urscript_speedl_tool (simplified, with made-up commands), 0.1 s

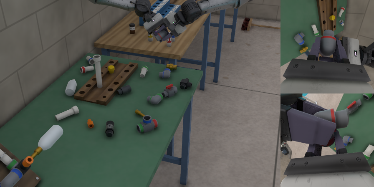R 95 668 1557, 57 67 -48, -82 49 -28, 35. L 90 643 1523, -69 70 17, -56 -67 49, 34. Base. Camera 1730, -1 53 84, 100 3 0

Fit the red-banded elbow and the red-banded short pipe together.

right: speedl(in_tool([0.000, 0.000, 0.000, 0.00, 0.00, 0.00]), a=5)
right: rq_move(117)
left: speedl(in_tool([0.000, 0.000, 0.000, 0.00, 0.00, 0.00]), a=5)
left: rq_move(255)
set_base([0.000, 0.000, 0.00])
